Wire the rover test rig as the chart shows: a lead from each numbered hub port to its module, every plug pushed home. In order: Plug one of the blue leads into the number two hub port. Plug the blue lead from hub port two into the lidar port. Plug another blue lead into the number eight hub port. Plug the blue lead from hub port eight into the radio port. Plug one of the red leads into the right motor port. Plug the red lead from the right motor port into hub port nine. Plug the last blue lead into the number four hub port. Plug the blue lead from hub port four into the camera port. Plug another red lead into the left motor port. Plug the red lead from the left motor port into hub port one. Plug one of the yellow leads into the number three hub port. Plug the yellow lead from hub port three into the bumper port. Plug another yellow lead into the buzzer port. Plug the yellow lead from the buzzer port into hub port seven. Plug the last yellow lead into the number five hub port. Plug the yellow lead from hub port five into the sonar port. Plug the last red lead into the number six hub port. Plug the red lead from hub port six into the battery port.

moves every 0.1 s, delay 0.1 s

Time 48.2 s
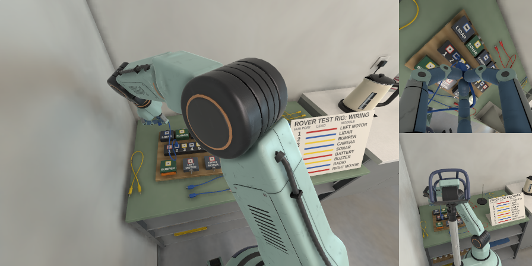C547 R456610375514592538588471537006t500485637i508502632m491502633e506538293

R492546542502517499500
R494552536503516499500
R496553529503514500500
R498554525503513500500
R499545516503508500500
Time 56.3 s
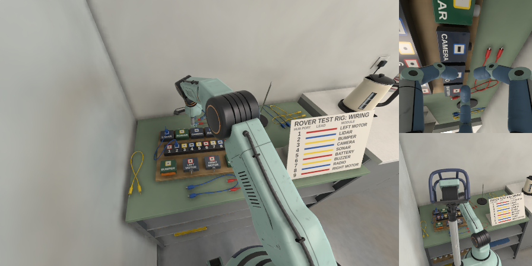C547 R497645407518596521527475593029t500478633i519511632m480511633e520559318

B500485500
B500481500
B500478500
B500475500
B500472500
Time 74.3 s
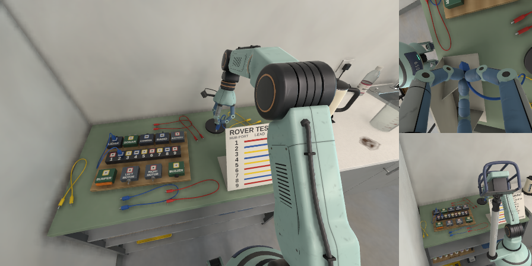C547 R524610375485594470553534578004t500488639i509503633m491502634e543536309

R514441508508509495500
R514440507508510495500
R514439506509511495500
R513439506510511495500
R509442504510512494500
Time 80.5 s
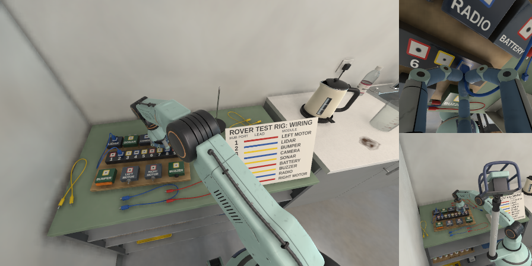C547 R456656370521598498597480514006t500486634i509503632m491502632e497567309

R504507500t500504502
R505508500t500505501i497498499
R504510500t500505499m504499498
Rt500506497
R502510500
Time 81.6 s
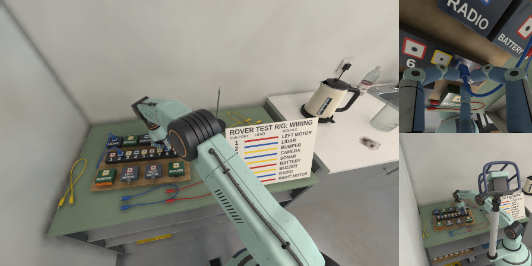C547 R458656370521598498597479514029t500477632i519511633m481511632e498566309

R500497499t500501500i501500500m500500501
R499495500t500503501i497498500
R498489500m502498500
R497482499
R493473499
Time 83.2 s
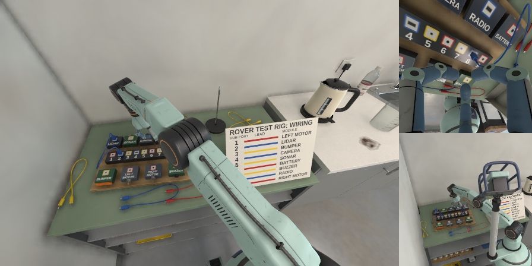C547 R444634368521598498596480520021t500481632i515509632m485509632e492574307

R529504515489470502500t500500501i502501501m499501501
R529505514489470502500
R529506513488469502500
R529507512488469502500i501501501m498501501
R530508512489469502500
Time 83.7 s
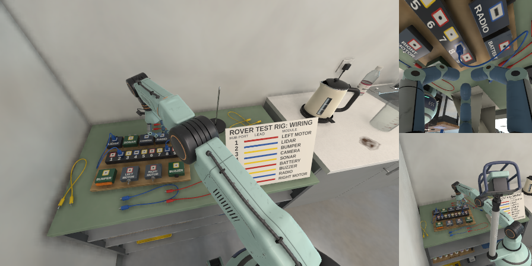C547 R460636376521597489569493572022t500481632i516509632m484510632e499575314

R530510510489469503500
R530512509489469503500
R530513509489469502500
R529514509489469502500
R528515508489469503500
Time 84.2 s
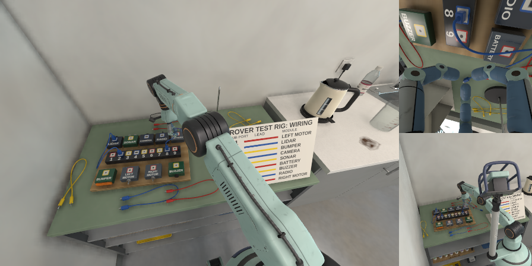C547 R476643381525595483516513598022t500481632i516510633m484510633e506575319

R529516507488469503500
R529516506489470502500
R528517506489470502500
R528517506488469503500
R528517506488470503500
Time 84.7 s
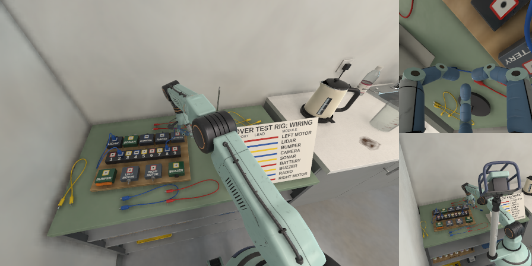C547 R492652385531593479459533585022t500481632i516510633m484510633e512578322

R528517506488469503500
R526517506488470503500
R523515505489473502500
R513509503494485501500
R503502501499496500500
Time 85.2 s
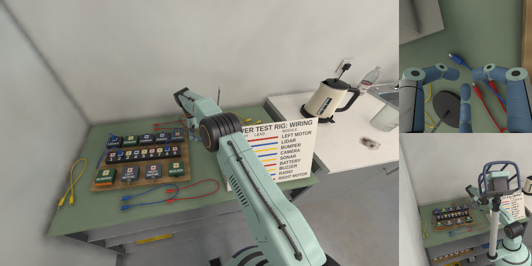C547 R506660388538590478422544544022t500481632i516510633m484510633e516581325

hold
hold
hold
R505509497500501499500
R511518495499501498500
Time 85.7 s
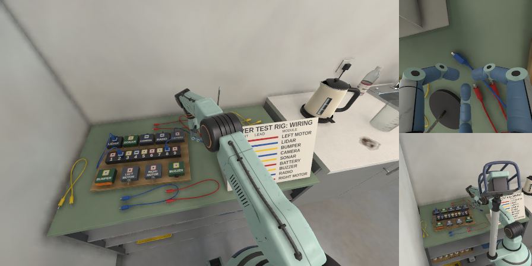C547 R506660388539590479421544543022t500481632i516510633m484510633e516581325

R513522495499501498500
R512522495499501499500
R509517496
R505514497
R502510499
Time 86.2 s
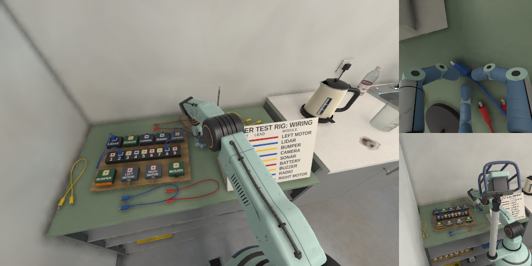C547 R512671386540588477423547544022t500481632i516510633m484510633e518582326

R500508500
R500504500
hold
Rt500501501
hold
Rt500504501i496497500m504497500
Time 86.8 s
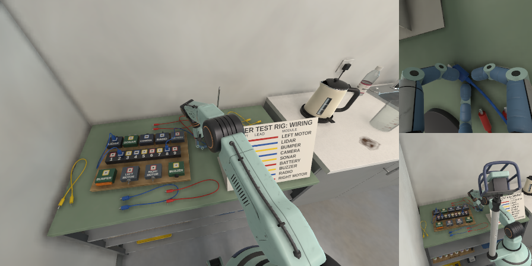C547 R513674385541588477423547544023t500480631i516510633m484510633e518583326

R500504500500500500500
Ri496497500m505497500
R499505501i495498500m505497500
Rt500503501i495498500m505497500
Ri495498500m505497500
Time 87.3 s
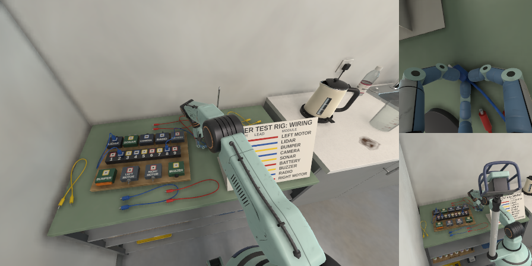C547 R513673386541588477423547544013t500481632i510506633m489506633e518584327

Rt500499501i495497500m501500499
Rt500501499i498498498m504498497
Rt500504498i494496494m508496494
Rt500508497i490495491m511494492
R501503499t500509496i489494491m512494491
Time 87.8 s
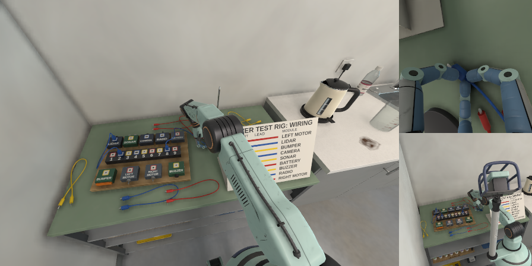C547 R513674386541588477423547544012t500481631i510505633m490505633e518584327

R501500499t500508497
R501496499
R500490500t500504500i489495492
R500484500
R500475500i489496493m512496493
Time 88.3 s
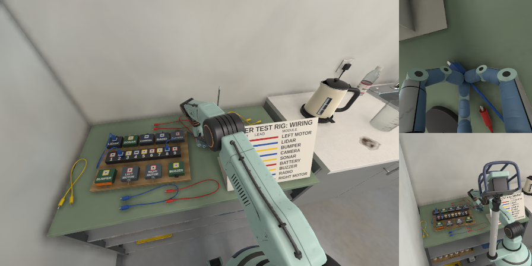C547 R513670385541588477423547544003t500489627i508502632m491502632e518580326

R500468500t500502501i488496493
R500479500m512496492
R500493500t500502500m513496491
Rt500503500i487496491
Rm514496491
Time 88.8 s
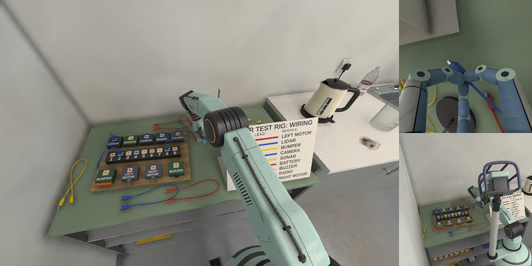C547 R513661385540588477423547544002t500490629i508501633m491501633e519575324

Rt500499505
Rt500499505i492497494m509497494
Rt500499505
Rt500498505
Rt500496506
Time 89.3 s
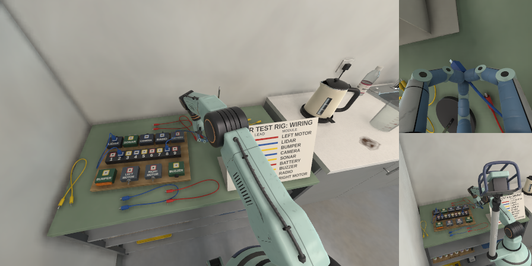C547 R513661385541588477423547544002t500490633i509501633m492501634e519575325

Rt500494506
hold
hold
hold
hold
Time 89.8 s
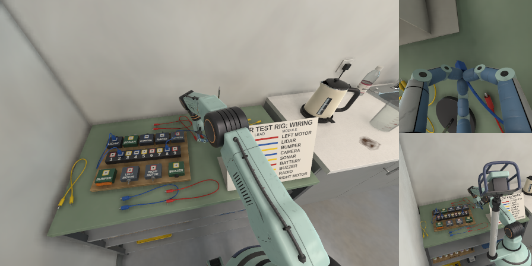C547 R513661385541588477423547544005t500486638i509500633m492499633e519575325

R497494475499501500500
R495488450498501500500
R496485440498500501500
R497488440498499502500
R499489441499499502500
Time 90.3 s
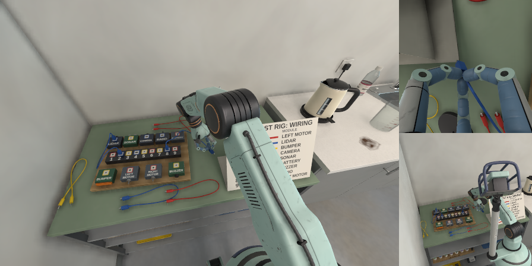C547 R511656362539588475423547543005t500485638i509500633m492499633e519551313

R501489439498499503500
R507490440498499505500
R514488443498497507500
R519477451497495509500
R517466462498493511500
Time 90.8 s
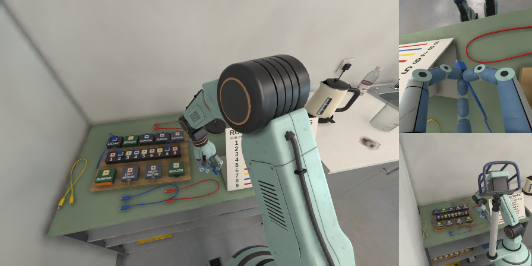C547 R517648331531592475416539538005t500485638i509500633m492499633e526527294

R503454478500493512500
R488446493501493511500
R476447507501493511500
R469454518502493511500
R464462529503493511500
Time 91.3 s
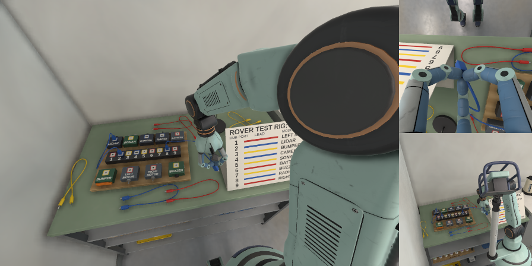C547 R511624328515597481406520528005t500485638i509500633m492499633e536515277

R462469536504493510500
R461476540505493510500
R460480541505493510500
R460484543505493510500
R460487545505494510500
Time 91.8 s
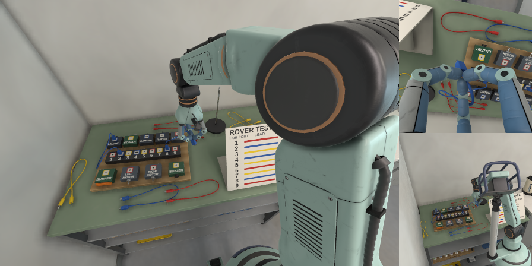C547 R487608350497600490401499514005t500485638i509500633m492499633e530520284

R460492545506494509500
R459496546506493509500
R459505544506493510500
R461515543506493510500
R464527540505493508500
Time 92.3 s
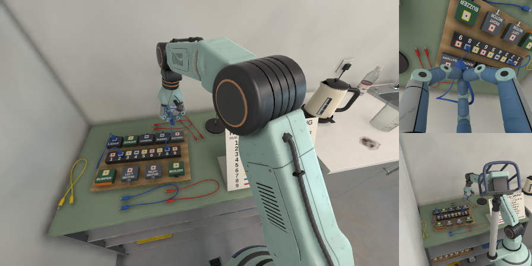C547 R464609374482598498402482500005t500485638i509500633m492499633e520536301

R468538536505493507500
R471546531504493507500
R473550528504494507500
R475551526504495507500
R478551523504495506500
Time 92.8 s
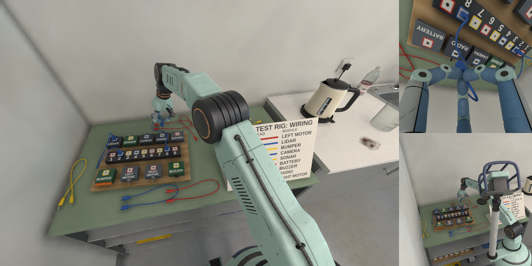C547 R448632391470595501405471487005t500485638i509500633m492499633e510561315

R487543514503497504500
R496531505502499502500
R500521501
R500516500
R500509501
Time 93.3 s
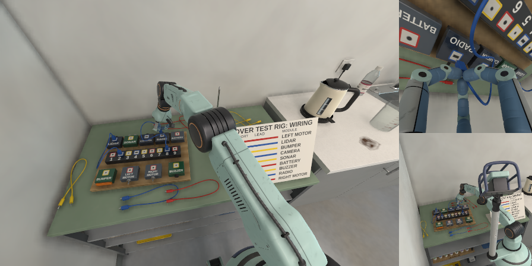C547 R445648394467594503407468483005t500485638i509500633m492499633e508572319

hold
hold
hold
hold
hold
R499503504496502500500
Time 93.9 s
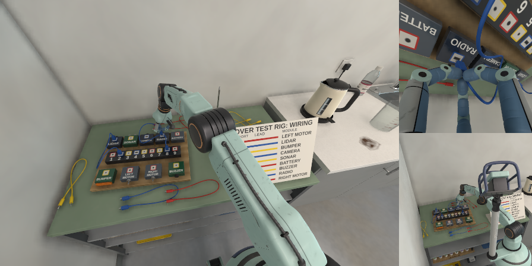C547 R445649394467594503407468483005t500485638i509500633m492499633e508572319

R499505506493503500500
R501505504495502499500
R501502501
hold
hold
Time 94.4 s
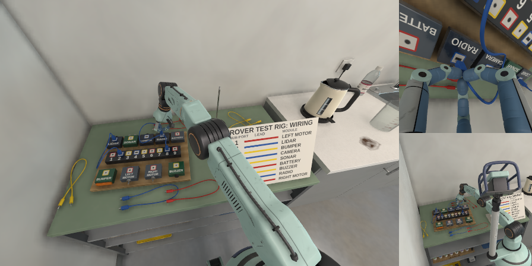C547 R445650396468595498406468488005t500485638i509500633m492499633e507585322

hold
hold
R500501500500499502500
R500502500500499503500
R500503500
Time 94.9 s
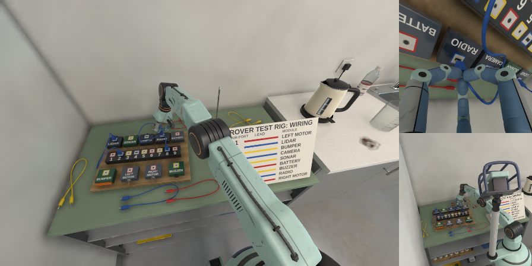C547 R445651396466594498407466488005t500485638i509500633m492499633e508584322

R500505500
R500505500
R500505500
hold
hold
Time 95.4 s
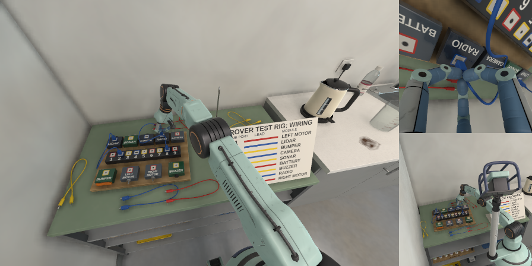C547 R445652396465594498407465487005t500485638i509500632m492499633e508583322

R499506500
R499508500500500499500
R499509499t500502499
R499510499500500499500t500501498i494499496
R499511500
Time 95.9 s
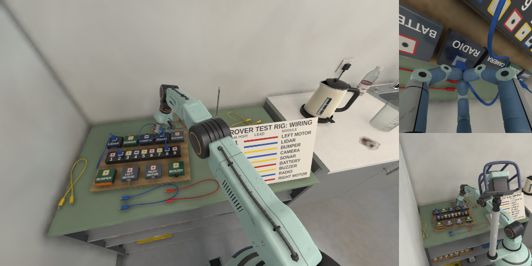C547 R445653396466594498407466487004t500487636i509500632m492499632e508584322

R499512500499500499500m505499498
R499513500t500500499m505499498
R499513500500500499500
hold
hold
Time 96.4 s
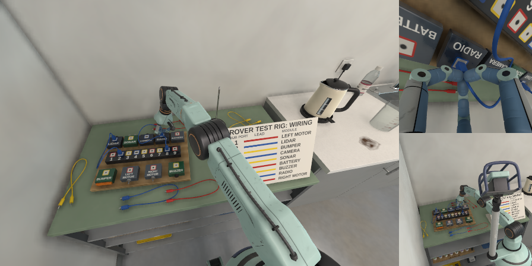C547 R445655396467594499406467487004t500488633i509501631m492500632e507585322

hold
R499504500t500489500i511510502m488511501
R500500500t500488500i513512502m486513501
R500498500t500487500i515514502m484514501
R500497500t500495500i506506501m494506501
R500497500t500501499i500501500m500500501
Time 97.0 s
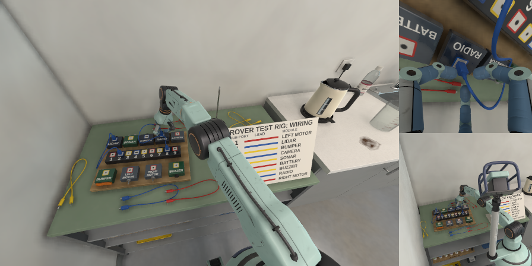C547 R445655396467594498406467487033t500476633i521512633m479512632e508585322

R500495500i497498500m503498500
R501489500t500503500m503498500
R503482500
R508473501i499499500
R511469501
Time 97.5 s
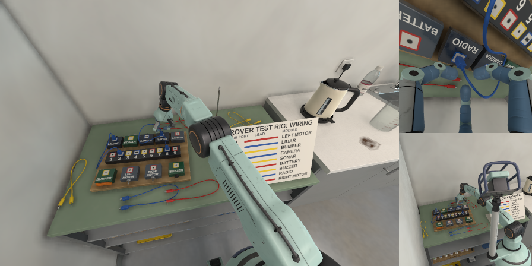C547 R447646396467594498406467487028t500479633i519511633m481511633e509580321

R508479500
R502494500
hold
hold
R516483507
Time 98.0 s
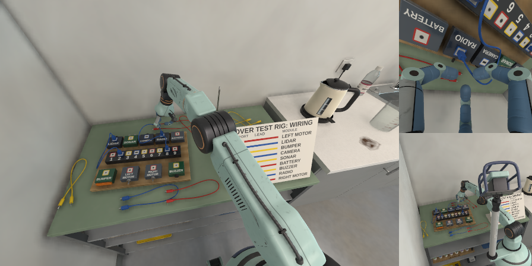C547 R448641396467594498406467487027t500479633i518511633m481511633e510576321

R529469512498502500500t500502499i497498498m503498498
R524480499492512500500t500502500i498499500m502499500
R512500482485523499500t500503499i496497498m504498498
R506507472483528499500t500505497i493496496m507496496
R506508469483529499500t500501499i498499499m502499499
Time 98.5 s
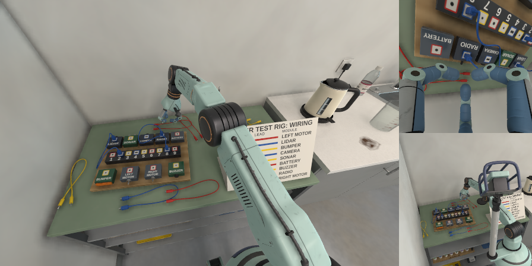C547 R458635392466594491407468520019t500482632i514508631m485509631e516565320

R508508467483529500500t500499501i502501502m498501502
R509508467483529500500i504502503
R509508466483529499500
R508508465484529499500
R509508465484529499500
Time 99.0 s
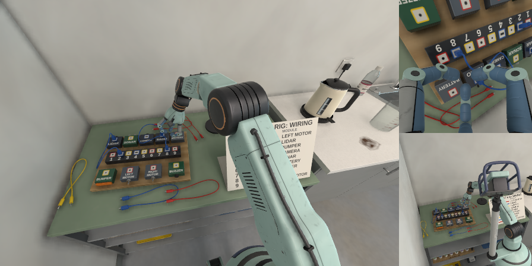C547 R462639373459589483436485575022t500481632i516509632m484510633e521547312

R509508465484529499500
R509508464484529499500
R509509463484529498500
R509509463484529498500
R508510463484530498500
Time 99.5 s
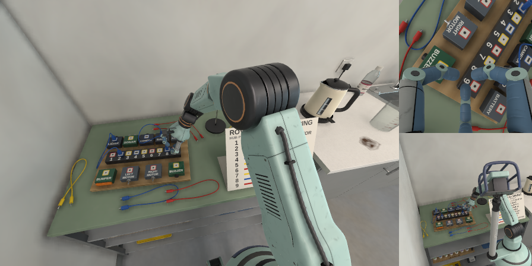C547 R467643355451586482481510598022t500481632i516509632m484510633e525537305

R508510465485529498500
R507510464484529498500
R507510464484528497500
R508511464484528497500
R508512464484529496500
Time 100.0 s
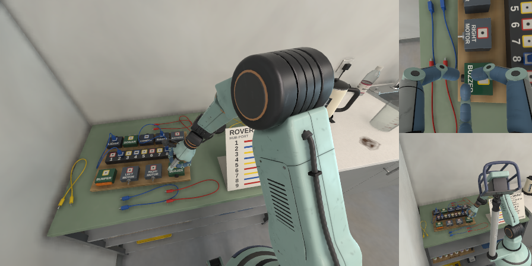C547 R472650333446583487542541581022t500481632i516509632m484510633e529528296

R507513465484529496500
R507514465484528496500
R507515467483527495500
R507517468483527495500
R508517469484526495500
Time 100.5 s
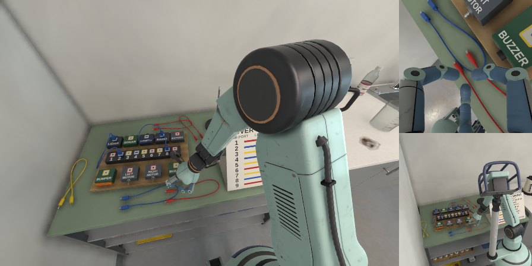C547 R476657316446584490576553537022t500481632i516509632m484510633e528525292

R506511481490516496500
hold
hold
hold
R500500500500500500500
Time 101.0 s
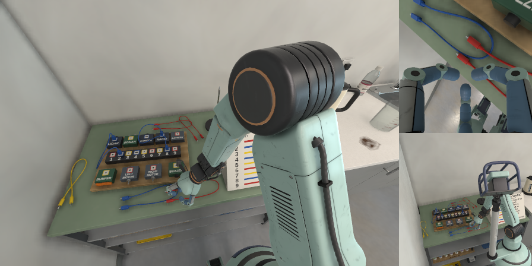C547 R478661310448585490584553515022t500481632i516509632m484510633e527525292

R499501500500500499500t500501500m501500500
R493509499501499495500t500503499i497498498m503498498
R488518498502498490500t500503500i498499500m503498500
R486521498503498488500t500503499i496498498m504497498
R486521498503498488500t500505497i493496496m507496496
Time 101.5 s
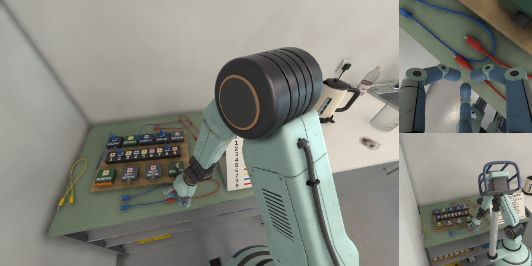C547 R475666309457590491588544517017t500484632i514508632m486508632e522527292

R490517499t500501499i499499499m502499499
R495513500501499498500t500499501i501501502m498501502
R499510500
R500507500
R500505500
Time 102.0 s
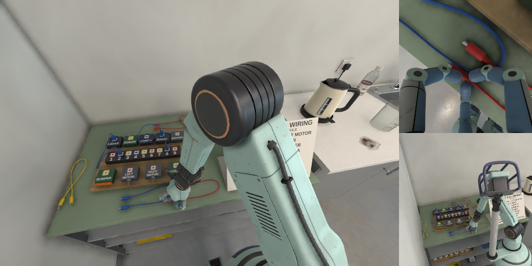C547 R471674309465593492591536520015t500485630i513508632m487508633e514533294

Rt500499503
Rt500499504i501500501
Rt500498505
Rt500501504i497498501m505497500
R500505500t500502503i496498500
R500506500i496497500
R500505500i495497500m505497500
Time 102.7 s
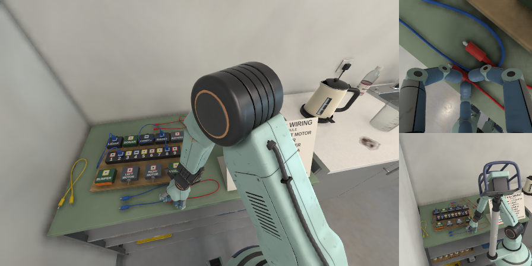C547 R471674309465593492591536520011t500486630i511507633m489506633e514533294

R501504500i496497500m501500500
Ri500500499m501500499
Rt500499501i496498497m505498497
Rt500503499i492496494m509495494
Rt500505498i488493491m513493491
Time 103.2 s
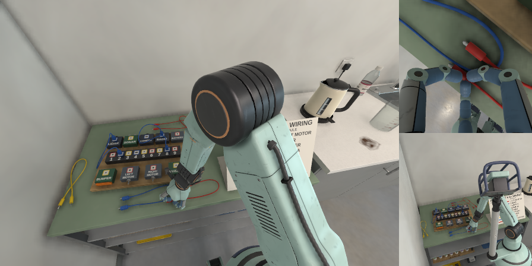C547 R471673309465593492591536520009t500486630i510505633m490506634e514533294

Rt500506498i487494491
R499503500m513494491
R499499500i487495491
R499495500t500502501
R500489500i487496491m513495491
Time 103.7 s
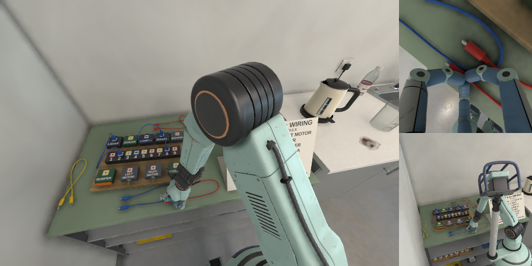C547 R471674309465593492591536520003t500490627i509502633m491502633e514533294

R500484500t500502500i487496491
R501475500t500503500
R501469500i487495491
R501479499
Rt500503499i486495490m514495490
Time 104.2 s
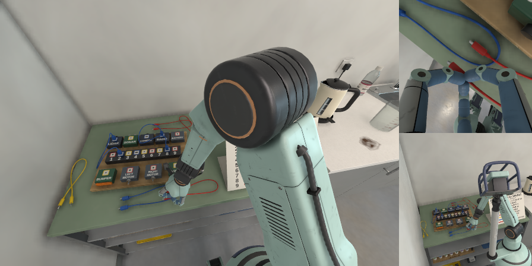C547 R471661309465593493591536520002t500491629i508502633m492502633e520524286

hold
hold
R500500500
hold
Rt500504503i491497494m509497494
